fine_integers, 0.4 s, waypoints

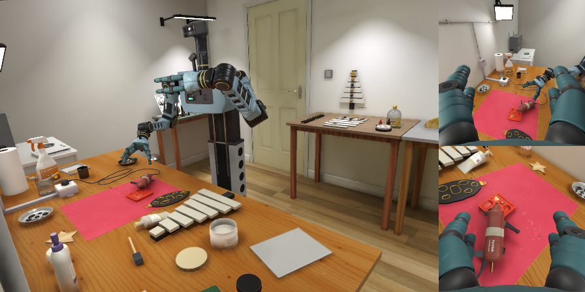R 456 -160 138, 72 43 -55, 59 -79 16, 112, tips 19 -66 131, 19 66 131, -19 66 131, -19 -66 131. L 529 228 512, 13 -99 -7, -99 -12 -3, 112, tips 19 66 131, 19 -66 131, -19 -66 131, -19 66 131. Base. Camera 1234 954 568, -77 -57 -29, -58 81 -7
45566,-16040,13771,-24582,-9361,-13967,11170,1858,-6597,13111,1857,6579,13118,-1857,6586,13115,-1857,-6596,13111,52896,22758,51179,13449,-12154,12826,11170,1857,6612,13103,1857,-6616,13100,-1857,-6616,13100,-1857,6616,13100,0,0,0

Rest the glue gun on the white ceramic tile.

43389,-13731,13676,-24671,-8654,-11511,11170,1858,-6583,13116,1857,6567,13123,-1857,6567,13122,-1857,-6567,13123,52887,22757,51177,13445,-12158,12832,11170,1857,6612,13103,1857,-6616,13100,-1857,-6616,13100,-1857,6616,13100,-1,1,1
